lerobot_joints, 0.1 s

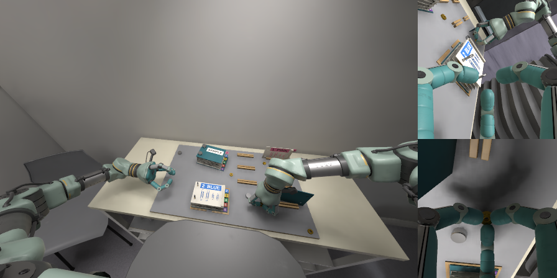R joints 90 37 -120 120 -128 76 86, 393 -170 29, 0 0 -100, -94 35 0, 11, tips 0 -14 132, 11 7 133, -12 7 133. L joints 38 60 -66 83 -37 81 -139, 420 212 118, 0 -100 -4, 0 -4 100, 25, tips 0 20 132, 18 -10 132, -18 -10 132. Torso joints 367. Base. Camera 109 13 629, 74 11 -67, 15 -99 0
{"right_j1.pos": 89.8, "right_j2.pos": 37.0, "right_j3.pos": -120.1, "right_j4.pos": 120.3, "right_j5.pos": -128.0, "right_j6.pos": 75.7, "right_j7.pos": 86.4, "right_grip.pos": 8, "right_thumb_x.pos": 0.0, "right_thumb_y.pos": -14.2, "right_thumb_z.pos": 132.5, "right_index_x.pos": 11.3, "right_index_y.pos": 6.5, "right_index_z.pos": 132.8, "right_middle_x.pos": -11.8, "right_middle_y.pos": 7.0, "right_middle_z.pos": 132.7, "left_j1.pos": 38.1, "left_j2.pos": 59.8, "left_j3.pos": -66.2, "left_j4.pos": 83.3, "left_j5.pos": -37.5, "left_j6.pos": 80.6, "left_j7.pos": -138.9, "left_grip.pos": 18, "left_thumb_x.pos": 0.0, "left_thumb_y.pos": 20.4, "left_thumb_z.pos": 132.5, "left_index_x.pos": 17.9, "left_index_y.pos": -10.0, "left_index_z.pos": 132.5, "left_middle_x.pos": -17.8, "left_middle_y.pos": -10.3, "left_middle_z.pos": 132.3, "t1.pos": 367.0, "forward.pos": 0.0, "left.pos": 0.0, "turn_left.pos": 0.0}

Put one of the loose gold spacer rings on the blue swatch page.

{"right_j1.pos": 91.9, "right_j2.pos": 29.3, "right_j3.pos": -115.6, "right_j4.pos": 118.9, "right_j5.pos": -123.9, "right_j6.pos": 80.0, "right_j7.pos": 91.1, "right_grip.pos": 0, "right_thumb_x.pos": 0.0, "right_thumb_y.pos": -11.0, "right_thumb_z.pos": 130.4, "right_index_x.pos": 5.5, "right_index_y.pos": 3.4, "right_index_z.pos": 129.4, "right_middle_x.pos": -6.9, "right_middle_y.pos": 3.8, "right_middle_z.pos": 129.5, "left_j1.pos": 38.8, "left_j2.pos": 60.1, "left_j3.pos": -65.3, "left_j4.pos": 80.0, "left_j5.pos": -37.8, "left_j6.pos": 86.4, "left_j7.pos": -141.1, "left_grip.pos": 18, "left_thumb_x.pos": 0.0, "left_thumb_y.pos": 20.0, "left_thumb_z.pos": 132.7, "left_index_x.pos": 18.1, "left_index_y.pos": -10.0, "left_index_z.pos": 132.4, "left_middle_x.pos": -17.8, "left_middle_y.pos": -10.9, "left_middle_z.pos": 132.3, "t1.pos": 367.1, "forward.pos": 0.1, "left.pos": 0.0, "turn_left.pos": 0.0}
